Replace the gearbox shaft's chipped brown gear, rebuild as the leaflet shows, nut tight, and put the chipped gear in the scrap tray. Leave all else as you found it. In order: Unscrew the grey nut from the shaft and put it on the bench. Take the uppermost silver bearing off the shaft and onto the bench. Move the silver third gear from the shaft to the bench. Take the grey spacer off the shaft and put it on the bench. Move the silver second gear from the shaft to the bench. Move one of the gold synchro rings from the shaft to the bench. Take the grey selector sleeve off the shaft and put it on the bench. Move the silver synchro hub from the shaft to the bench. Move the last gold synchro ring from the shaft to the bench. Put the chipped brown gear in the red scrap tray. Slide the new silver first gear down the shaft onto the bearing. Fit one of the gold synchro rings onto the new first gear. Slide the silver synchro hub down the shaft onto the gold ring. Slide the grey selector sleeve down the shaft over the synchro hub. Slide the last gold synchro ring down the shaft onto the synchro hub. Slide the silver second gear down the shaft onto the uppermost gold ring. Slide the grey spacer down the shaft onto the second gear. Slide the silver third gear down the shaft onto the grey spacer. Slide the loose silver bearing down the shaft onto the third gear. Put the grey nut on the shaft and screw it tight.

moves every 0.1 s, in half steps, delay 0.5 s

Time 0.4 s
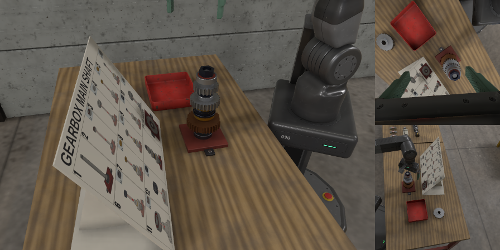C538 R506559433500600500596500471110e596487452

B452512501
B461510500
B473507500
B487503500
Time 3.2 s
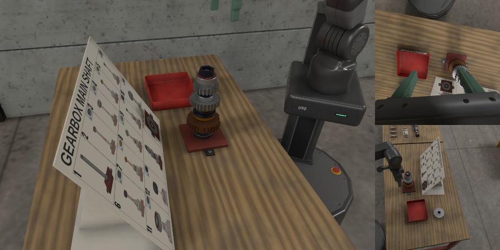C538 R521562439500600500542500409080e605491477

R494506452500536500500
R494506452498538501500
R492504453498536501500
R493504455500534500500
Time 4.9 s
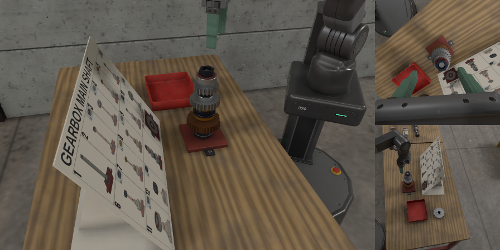C538 R515566411500600500470500405080e593498461

R494524499498538501500
R496526498500534500500
R498542497500520500500
R499556498
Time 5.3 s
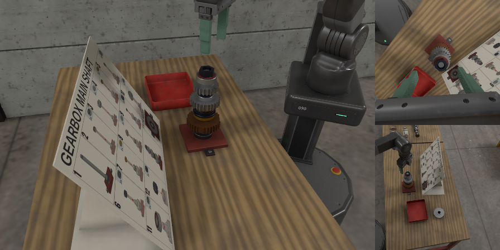C538 R514571410500600500449501414057e591499459

R501546502
R502526503
R503510501
hold
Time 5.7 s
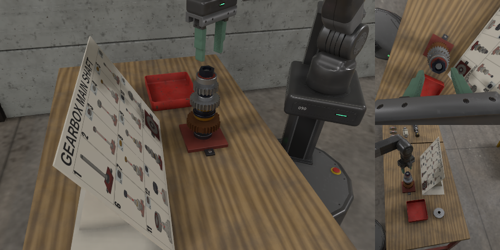C538 R512577409500600500429500430052e588501457

hold
R504496502500500500460
R504498502500500500460
R501498502500500500460
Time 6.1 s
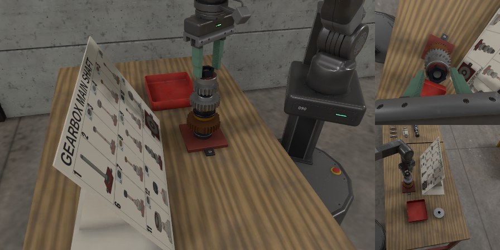C538 R511586409500600500428500431052e587502456

R501498502500500500460
R501498502501500502468
hold
hold
hold
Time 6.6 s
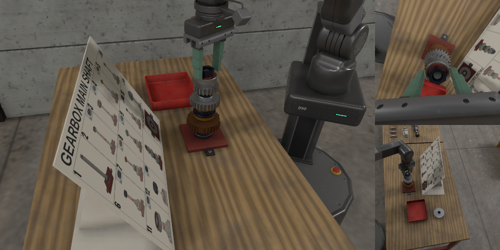C538 R512586409500600500428500431037e587502456

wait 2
R501498502498454501500
R501498502498408501500
R501498502500390500500
R500498500500388500500
R500498500498388501500
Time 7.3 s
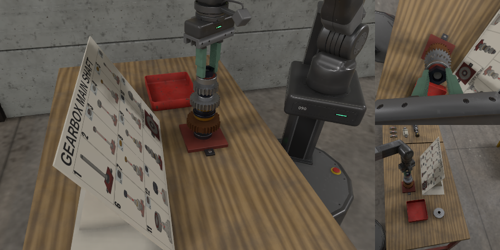C538 R512586409500600500428500431031e587502456

R502498499500388500500
R501498497500388500500
R501498497500388500500
R501498497500388500500
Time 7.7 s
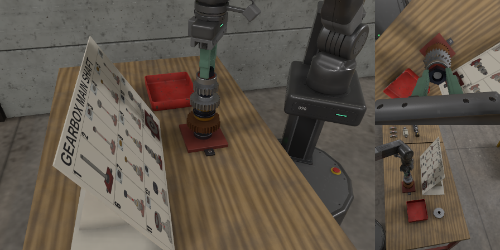C538 R512586409500600500484500401031e587502456

R501498497500388500500
R502498496500390500500
R502498496500390500500
R502498496500388500500
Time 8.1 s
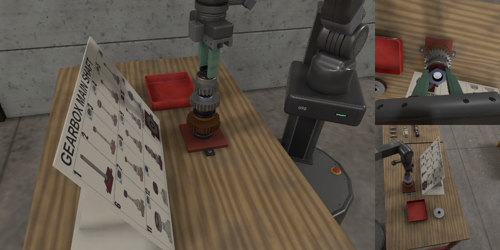C538 R512586410500600500563500423031e587502456

R502498496500388500500
R505498497500388500500
R505498497500388500500
R505498497500390500500
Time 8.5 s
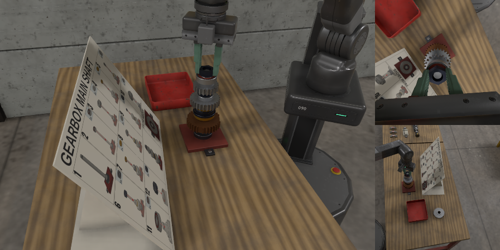C538 R511586410500600500600500495031e587501457

R505498497500390500500
R506498499500388500500
R506498499500396500515
R506498499500434500500
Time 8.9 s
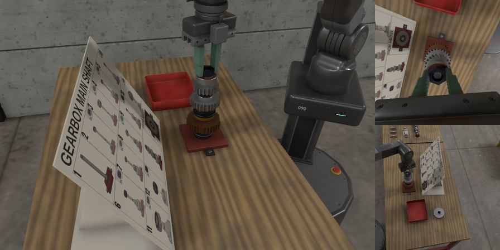C538 R511586410500600500570500571031e587501457

hold
hold
hold
hold
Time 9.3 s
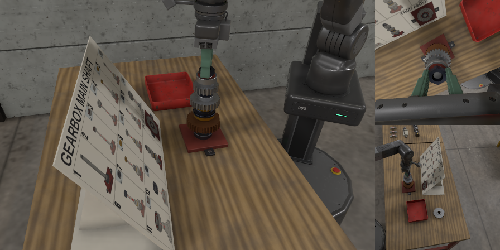C538 R511586409500600500495500600031e587501457

hold
hold
R504496502
hold
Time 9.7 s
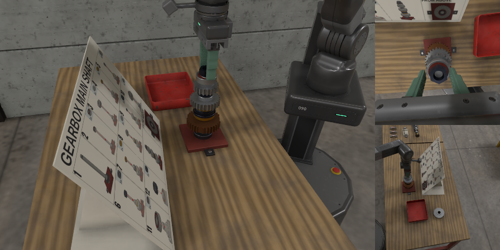C538 R511586409500600500476500597046e587501456

R504496502
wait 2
R504498502500544500500
R504498502500588500500
R503498501500604500500
R501498502500606500500
R501498502500606500500
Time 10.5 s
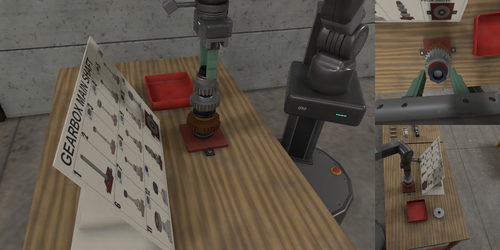C538 R512586409500600500476500597046e588501457

R503498501500606500500
R503498501500606500500
R504498502500604500500
R504498502500604500500
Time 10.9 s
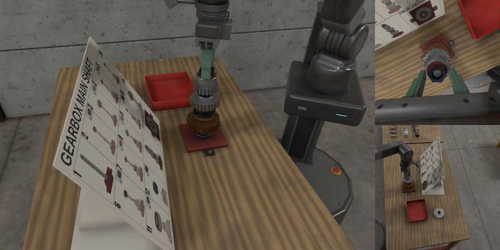C538 R512586409500600500538500592046e587501457

R503498501500606500500
R501498502500606500500
R501498502500606500500
R503498501500606500500
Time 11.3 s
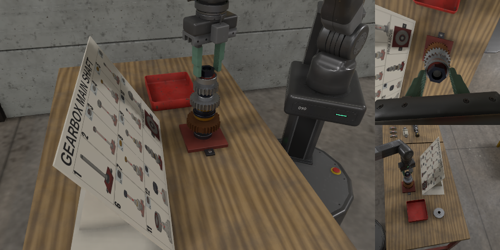C538 R512586409500600500593500536046e587501457

R503498501500606500500
R504498502500604500500
R504498502500604500500
R503498501500606500500
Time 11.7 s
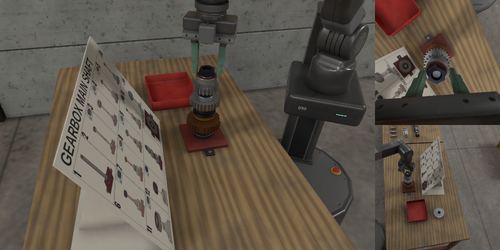C538 R512586409500600500591500458046e587501457

R503498501500606500500
R504498502500606500500
R502498503500606500500
R501498502500606500500
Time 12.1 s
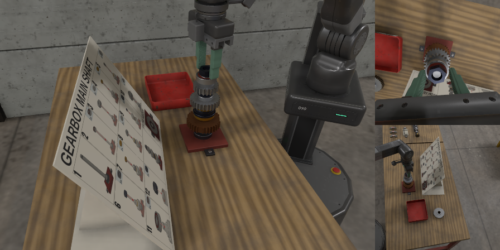C538 R512586409500600500533500406046e587501457

R503498501501604502500
R503498501501604502500
R503498501498606501500
R502498503498606501500
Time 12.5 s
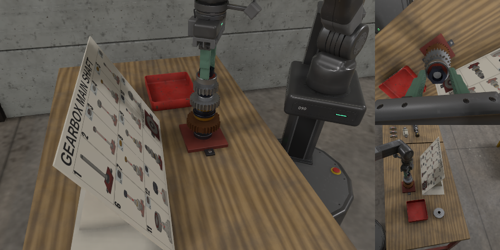C538 R512586409501600500454501411046e587501457

R504498502500598500500
R503498501500560500500
R503498501500520500500
hold
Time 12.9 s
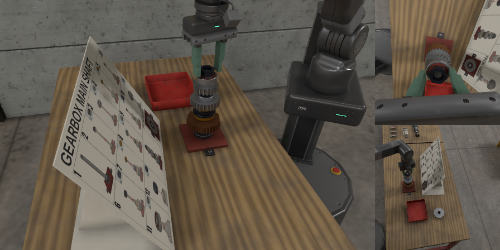C538 R512586409500600500404500471046e587501457

R503498501500500500460
R503498501500500500460
R503498501500500500460
hold
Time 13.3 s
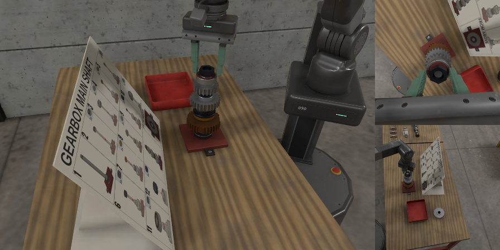C538 R512586409500600500404500527046e587501457

R502498503501500502460
R507498503500500500490
R506498501500500500490
R506498501500500500490
hold
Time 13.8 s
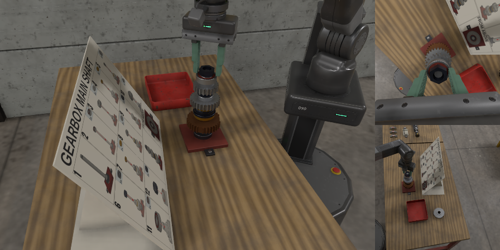C538 R511586409501600500404501528032e587502456

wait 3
R504498502500454500500
R504498502500406500500
R504498502500390500500
R504498502500390500500
R504498502500390500500
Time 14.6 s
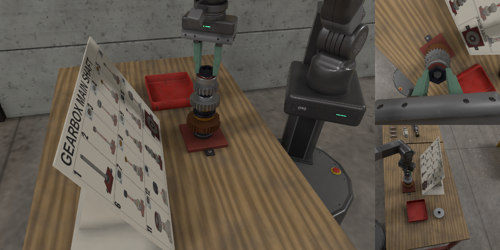C538 R511586409500600500404500528031e587501457

R504498502500390500500
R504498502500390500500
R504498502500390500500
R503498501500390500500
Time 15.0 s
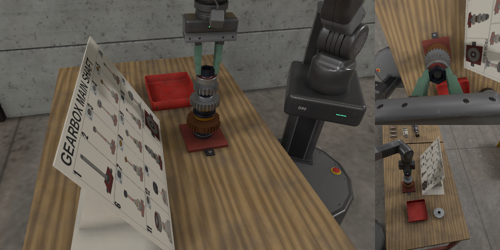C538 R511585409500600500407500464031e587501457

R503498501500390500500
R503498501500390500500
R503498501500390500500
R503498501500390500500
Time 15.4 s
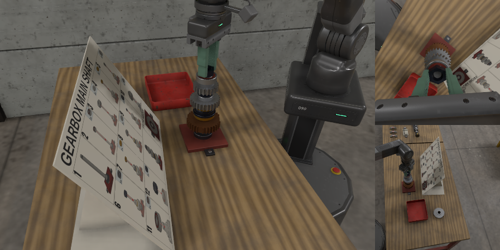C538 R512585409500600500465500406031e588501457

R503498501500390500500
R503498501500390500500
R503498501500390500500
R503498501500390500500
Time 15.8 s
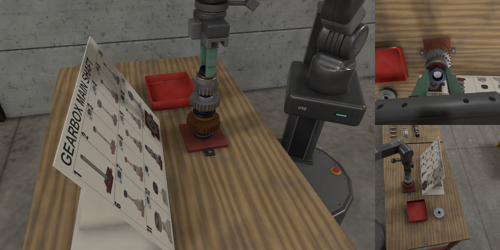C538 R512585410500600500546500411031e587501457

R504498500500390500500
R504498500500390500500
R504498500500390500500
R504498500500390500500
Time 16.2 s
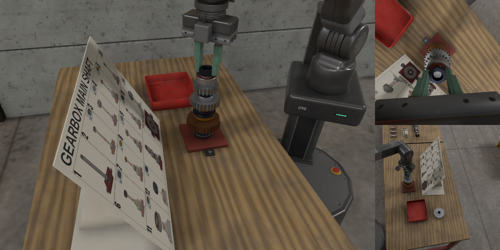C538 R511585410500600500597500475031e587501457

R504498500500390500500
R504498500500390500500
R506498501500390500500
R506498501500390500500
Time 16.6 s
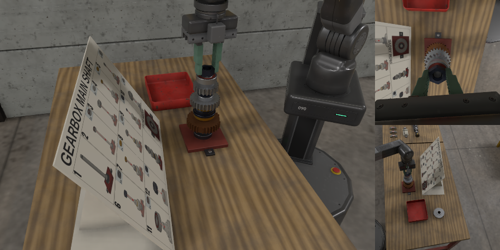C538 R511585410500600500583500555031e587501457

R506498501500398500515
R506498501500436500500
R506498501500478500500
hold
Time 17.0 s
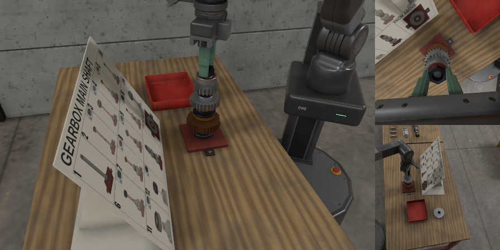C538 R511585410500600500515500599031e587501457

R501498502500500500500
hold
hold
hold
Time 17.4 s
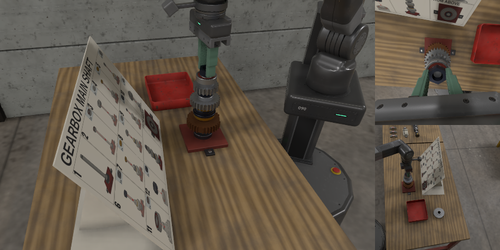C538 R511585409500600500457500590046e587501457

R504498502500544500500
R504498502500590500500
R503498501500604500500
R503498501501606502500
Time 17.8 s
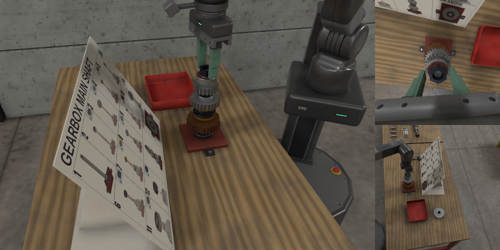C538 R511585409500600500456500590046e587502457

R503498501501606502500
R503498501500606500500
R502498503500606500500
R502498503500604500500
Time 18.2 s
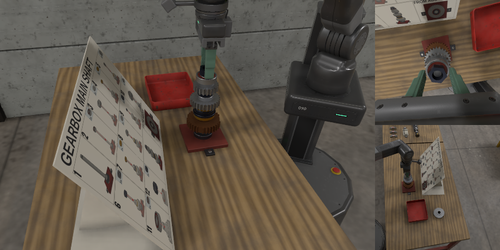C538 R512585409501600500508500600046e587501457

R503498501500604500500
R503498501500606500500
R503498501500606500500
R503498501500606500500
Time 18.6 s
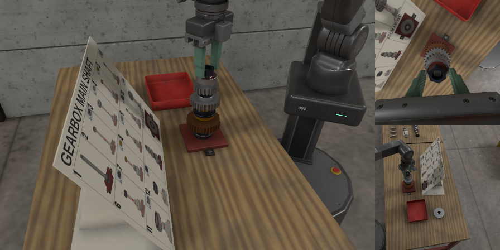C538 R511585409500600500578500563046e587501457

R503498501501606502500
R504498502501606502500
R504498502498604501500
R501498502498604501500
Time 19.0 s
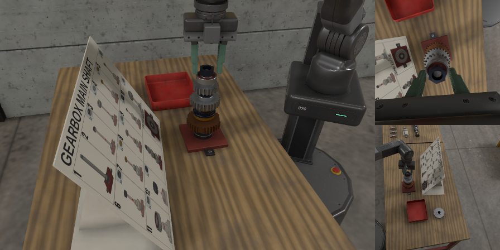C538 R511585409500600500599500488046e587501457

R501498502500606500500
R503498501500606500500
R504498502500606500500
R504498502500606500500
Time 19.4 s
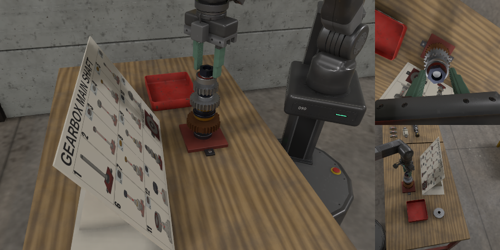C538 R512585409500600500560500420046e588501457

R501498502498606501500
R501498502498604501500
R503498501500604500500
R503498501500606500500
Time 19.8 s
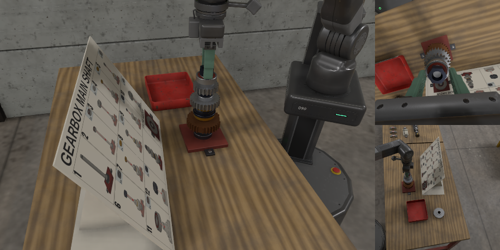C538 R512585409500600500484500401046e587501457

R503498501500606500500
R504498502500598500500
R504498502500560500500
R503498501498522501500
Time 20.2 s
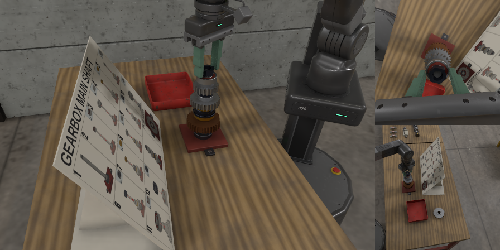C538 R511585409500600500418500443046e587501457

hold
R502498503500498500460
R502498503500498500460
R503498501500500500460
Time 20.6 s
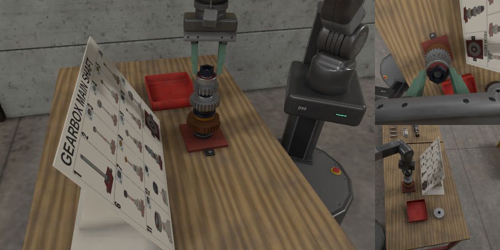C538 R512585409501600500400500506046e587502457

hold
R503498501500500500460
R504498502500500500490
R504498502500500500490
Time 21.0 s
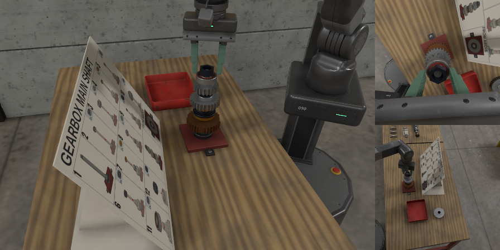C538 R511585410500600500400500507046e587501457

R504498502500500500490
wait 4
R504498502500454500500
R504498502500406500500
R504498502500390500500
R504498502500390500500
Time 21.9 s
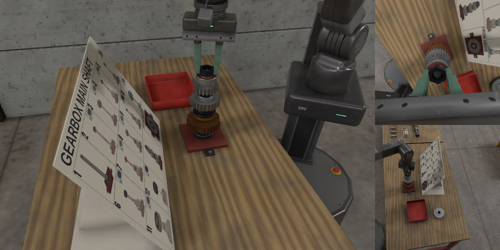C538 R511585409500600500400500507031e587501457

R503498501500388500500
R503498501500388500500
R503498501500390500500
R503498501500390500500
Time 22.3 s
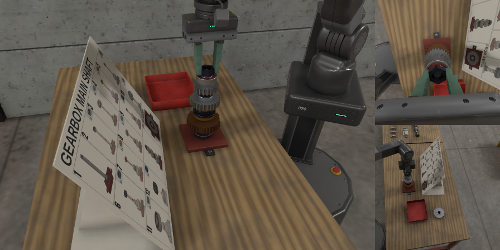C538 R511585409500600500411500454031e587501457

R503498501500390500500
R503498501500390500500
R503498501500390500500
R503498501500390500500
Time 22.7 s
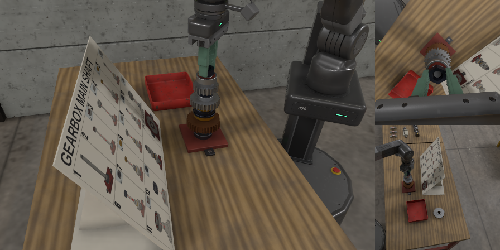C538 R511585410500600500475500403031e587501457

R503498501500390500500
R503498501500390500500
R503498501500390500500
R503498501500390500500
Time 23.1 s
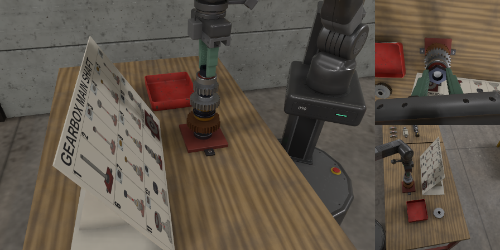C538 R511585410500600500555500417031e587501457

R503498501500390500500
R503498501500390500500
R503498501500390500500
R504498500500390500500
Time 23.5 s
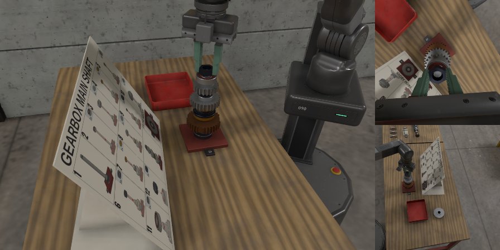C538 R511585410500600500599500485031e587501457

R504498500500390500500
R504498500500390500500
R503498501500390500500
R503498501500398500515
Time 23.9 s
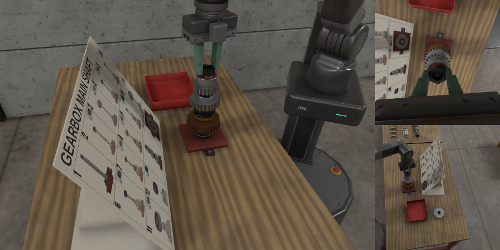C538 R511585410500600500577500564031e587501457

R504498502500438500500
R504498502500478500500
R503498501
hold
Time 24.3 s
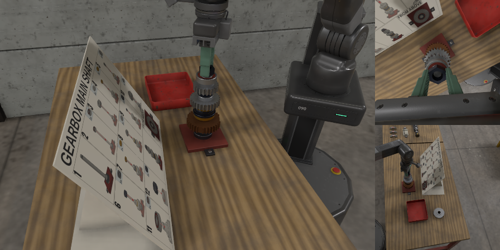C538 R511585410500600500504500600031e587501457

hold
hold
R504498502500544500500
R504498502500590500500
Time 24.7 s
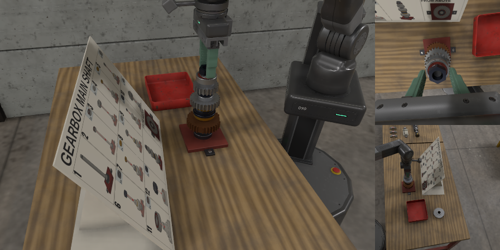C538 R511585409500600500476500597046e587501457

R503498501500606500500
R501498502500606500500
R501498502500604500500
R503498501500604500500
R503498501500606500500
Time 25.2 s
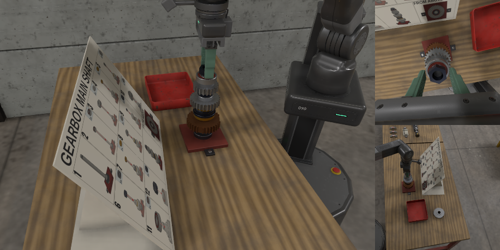C538 R512585409500600500509500600046e587501457

R504498502500606500500
R504498502500606500500
R503498501500606500500
R503498501500606500500
